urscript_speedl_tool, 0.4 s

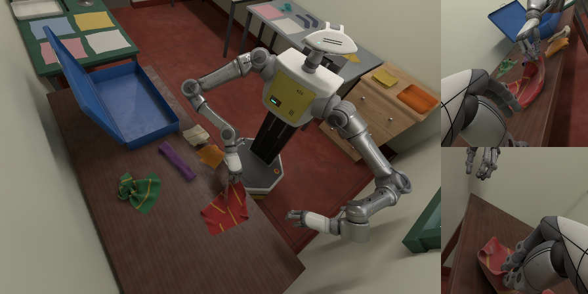R 199 908 387, 7 94 -33, 19 -34 -92, 0, tips 17 40 135, 27 54 136, 8 54 136, -11 47 61. L 454 866 194, -27 96 10, 92 29 -27, 44, tips 14 -21 134, 26 -81 136, 7 -81 136, -11 -43 72. Base. Camera 1776, 12 84 53, 99 -14 0

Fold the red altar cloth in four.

speedl(in_tool([-0.002, -0.011, 0.001, -0.03, -0.02, 0.04]), a=5) # right
rq_move(255) # right
set_thumb([0.000, 0.000, 0.000]) # right
set_index([0.000, 0.000, 0.000]) # right
set_middle([0.000, 0.000, 0.000]) # right
set_ring([0.000, 0.000, 0.000]) # right
speedl(in_tool([-0.006, -0.010, 0.009, -0.05, -0.01, -0.02]), a=5) # left
rq_move(146) # left
set_thumb([0.000, 0.000, 0.000]) # left
set_index([0.000, 0.000, 0.000]) # left
set_middle([0.000, 0.000, 0.000]) # left
set_ring([0.000, 0.000, 0.000]) # left
set_base([0.000, 0.000, 0.000])
